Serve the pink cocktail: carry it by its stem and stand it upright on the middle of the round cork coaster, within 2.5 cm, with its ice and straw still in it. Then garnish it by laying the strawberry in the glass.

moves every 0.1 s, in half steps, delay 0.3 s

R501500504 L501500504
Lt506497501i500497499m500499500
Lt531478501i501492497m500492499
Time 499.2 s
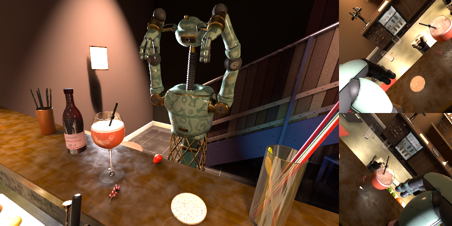C518 R485499431500600500461500408081t513490603i518589604m503590605e485500482 L539499409500600500539500592081t513510603i518411604m503411605e576501441

Lt548452489i503479488m500481496
Lt542431472i504474481m500470487
Lt509426460i504478481m500472483
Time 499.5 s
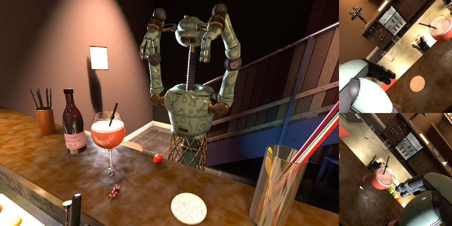C518 R485499431500600500461500408081t513490603i518589604m503590605e485500482 L539499409500600500539500592081t517508604i518409604m503410605e576501441

Lt486446468i502488488m500485489
Lt484473484i501495495m500491492
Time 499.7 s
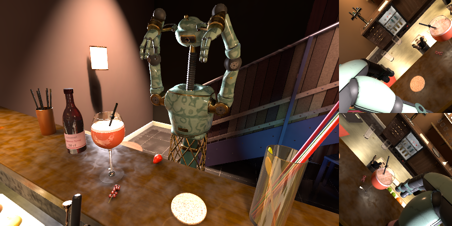C518 R485499431500600500461500408081t513490603i518589604m503590605e485500482 L539499409500600500539500592071t553480600i520397597m503396603e576501441

Lt492490493i500499499m500496497
Lt498498500i499515508m500507505
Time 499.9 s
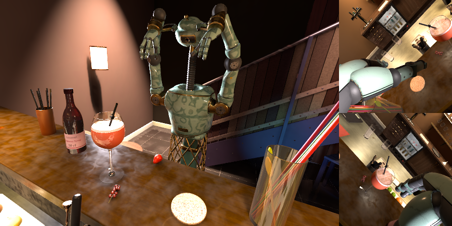C518 R485499431500600500461500408081t513490603i518589604m503590605e485500482 L538499409500600500539500592039t563432574i522385587m503378592e576501441

Lt501502502i498536510m501530514
Lt501503503i498543501m501548508
